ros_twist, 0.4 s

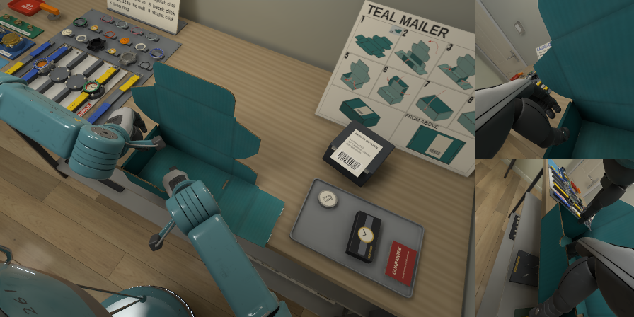R 398 -44 16, 10 -6 -99, 53 85 0, 96, tips 16 -8 123, 21 106 124, 4 107 125. L 460 102 88, 28 -4 -96, -63 -76 -15, 29, tips 16 -25 124, 21 -69 125, 4 -68 125. Base. Camera 208 -257 652, 47 21 -86, 47 -88 4

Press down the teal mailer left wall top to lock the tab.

right_twist: {linear: {x: 0.000, y: 0.000, z: 0.000}, angular: {x: 0.00, y: 0.00, z: 0.00}}
right_gripper: {position: 0.096}
right_thumb: {thumb_x: 0.000, thumb_y: 0.000, thumb_z: 0.000}
right_index: {index_x: 0.000, index_y: 0.000, index_z: 0.000}
right_middle: {middle_x: 0.000, middle_y: 0.000, middle_z: 0.000}
left_twist: {linear: {x: -0.004, y: 0.022, z: 0.007}, angular: {x: 0.03, y: 0.30, z: -0.40}}
left_gripper: {position: 0.023}
left_thumb: {thumb_x: -0.001, thumb_y: -0.006, thumb_z: 0.000}
left_index: {index_x: 0.000, index_y: -0.003, index_z: 0.000}
left_middle: {middle_x: 0.000, middle_y: 0.006, middle_z: 0.000}
cmd_vel: {linear: {x: 0.000, y: 0.000}, angular: {z: 0.000}}
